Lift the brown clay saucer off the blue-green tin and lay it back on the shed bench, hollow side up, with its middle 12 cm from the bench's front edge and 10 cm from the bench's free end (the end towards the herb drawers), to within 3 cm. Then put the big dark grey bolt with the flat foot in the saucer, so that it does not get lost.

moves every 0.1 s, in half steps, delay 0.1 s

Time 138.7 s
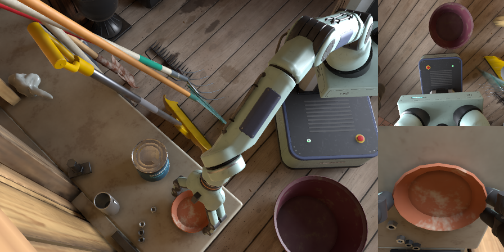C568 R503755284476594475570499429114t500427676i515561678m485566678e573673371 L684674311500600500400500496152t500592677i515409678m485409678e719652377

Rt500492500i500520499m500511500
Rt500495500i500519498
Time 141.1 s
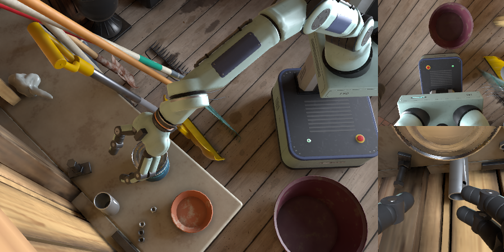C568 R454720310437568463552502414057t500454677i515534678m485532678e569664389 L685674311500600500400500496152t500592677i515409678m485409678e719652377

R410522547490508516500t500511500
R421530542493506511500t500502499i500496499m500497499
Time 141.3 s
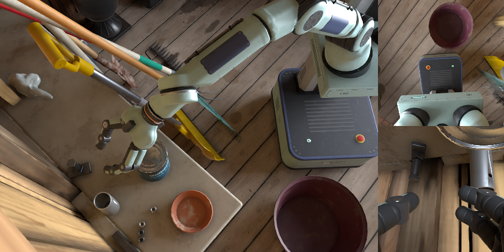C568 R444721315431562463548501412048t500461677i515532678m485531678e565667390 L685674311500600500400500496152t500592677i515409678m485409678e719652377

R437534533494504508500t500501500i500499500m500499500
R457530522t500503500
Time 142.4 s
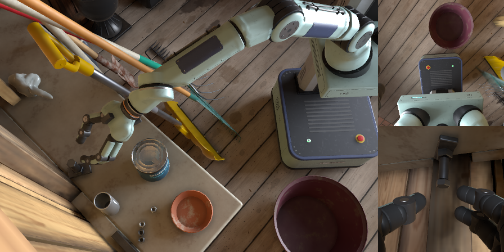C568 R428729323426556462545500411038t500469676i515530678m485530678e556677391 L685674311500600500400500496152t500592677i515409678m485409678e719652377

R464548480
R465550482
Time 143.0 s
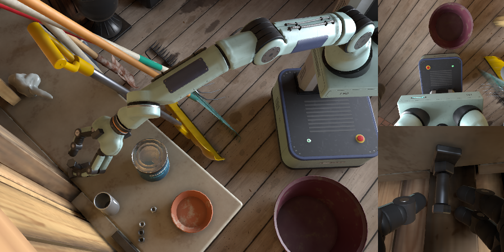C568 R419743317426556463545500411038t500469676i515530678m485530678e548694385 L684674311500600500400500496152t500592677i515409678m485409678e719652377

hold
R500500500
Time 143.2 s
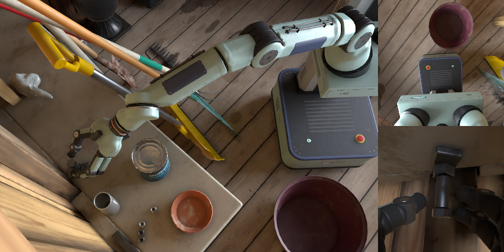C568 R418744317426556463545500411038t500469676i515530678m485530678e547697385 L684674311500600500400500496152t500592677i515409678m485409678e719652377

hold
hold
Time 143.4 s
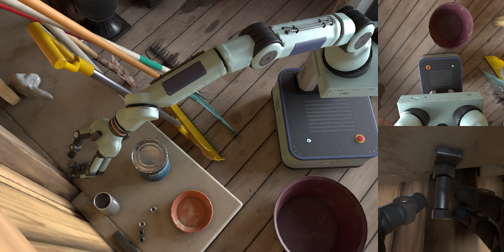C568 R418744317426556463545500411038t500469676i515530678m485530678e547697385 L684674311500600500400500496152t500592677i515409678m485409678e719652377

hold
Rt500503500i500497500m500497500
Rt500507500i500493500m500493500
Rt500510500i500490500m500490500
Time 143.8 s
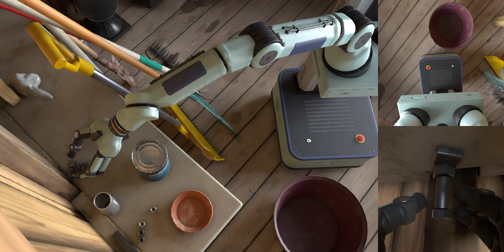C568 R418744317426556463545500411037t500469676i515529678m485529678e547697385 L684674311500600500400500496152t500592677i515409678m485409678e719652377

Rt500510500i500489500m500489500
Rt500502499i500499499m500499499
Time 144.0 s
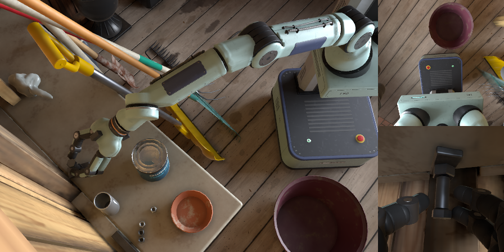C568 R418744317426556463545500411027t500475676i515524678m485524678e547697385 L684674311500600500400500496152t500592677i515409678m485409678e719652377

Rt500504497i500498498m500497498
Rt500509495i500495497m500493496
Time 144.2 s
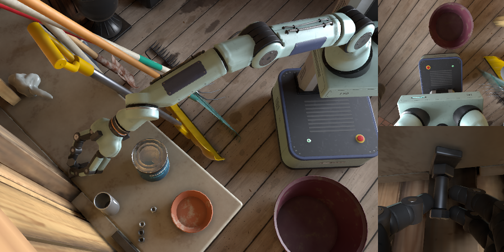C568 R418744317426556463545500411019t500479677i515519678m485522678e547697385 L684674311500600500400500496152t500592677i515409678m485409678e719652377

Rt500510496m500491497
R503488501t500511497i500492498m500489497
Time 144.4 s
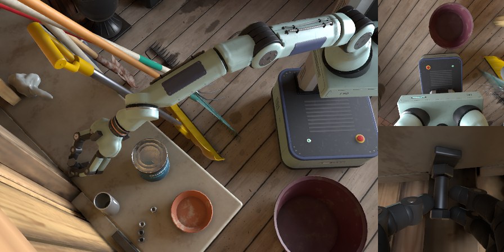C568 R418744317426556463545500411018t500480675i515519676m485522677e547697385 L684674311500600500400500496152t500592677i515409678m485409678e719652377

R507474502m500488497
R512450505i500496499m500487496
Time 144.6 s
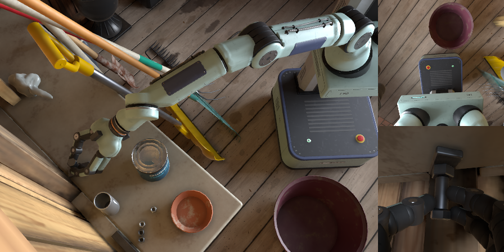C568 R418744317426556463545500411015t500481674i515515675m485522677e547696385 L684674311500600500400500496152t500592677i515409678m485409678e719652377

R517428507t500510496i500496499m500485495
R522410510m500485495
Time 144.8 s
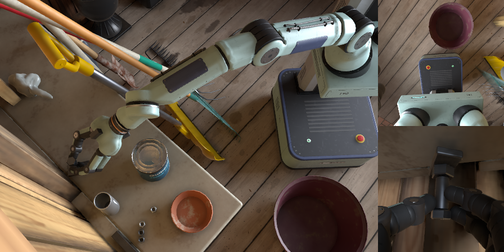C568 R419739317426556463545500411013t500482675i515513675m485522678e548693386 L684674311500600500400500496152t500592677i515409678m485409678e719652377

R526402510t500511496i500496499
R535402506m500485495
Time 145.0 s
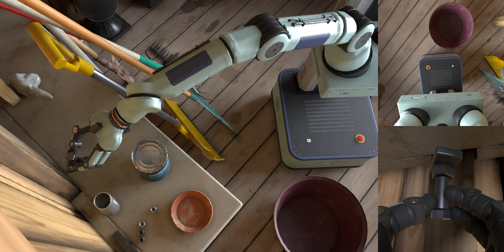C568 R421730318426556463545500411013t500482675i515513675m485522678e550688387 L684674311500600500400500496152t500592677i515409678m485409678e719652377

R550406499
R565420488
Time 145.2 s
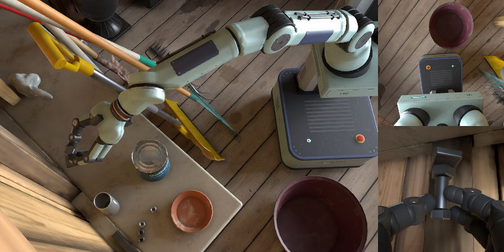C568 R424720319426556463545500411012t500482675i515512675m485522678e553682388 L684674311500600500400500496152t500592677i515409678m485409678e719652377

R581438476
R588460468
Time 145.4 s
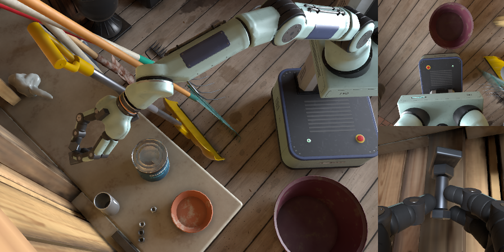C568 R431711318426556463545500411012t500482675i515512675m485522678e559674389 L684674311500600500400500496152t500592677i515409678m485409678e719652377

R593478462
R596492459e559448502
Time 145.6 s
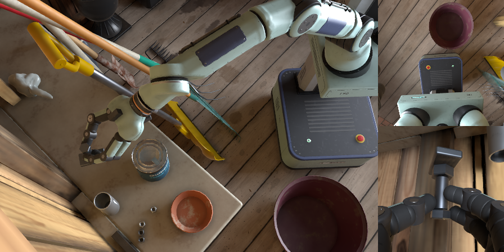C568 R440707315426556463545500411012t500482675i515512675m485522678e566666390 L684674311500600500400500496152t500592677i515409678m485409678e719652377

R594500458e552456505
R593502456e544464507
